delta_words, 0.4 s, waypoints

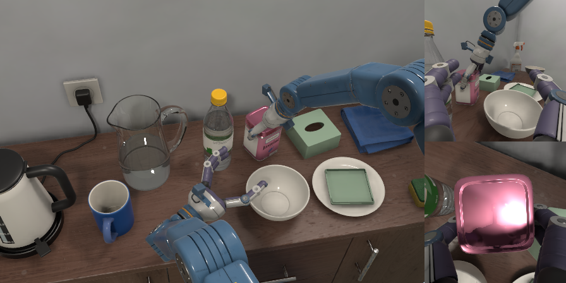R 147 984 864, -24 91 34, 81 0 58, 74, tips 0 -46 145, 12 44 146, -12 44 147. L 70 892 656, 72 -22 66, 68 0 -73, 108, tips 0 63 146, 12 -62 146, -12 -62 146. Camera 1074, 0 77 64, 100 0 0

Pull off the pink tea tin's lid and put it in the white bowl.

R left 1 up 41 near 10 ccw 3 tipleft 1 close 15t500524497i500478497m500477497 L left 9 down 3 near 3 tipnear 1 ccw 2 tipleft 1 open 1t500500500i500500500m500500500
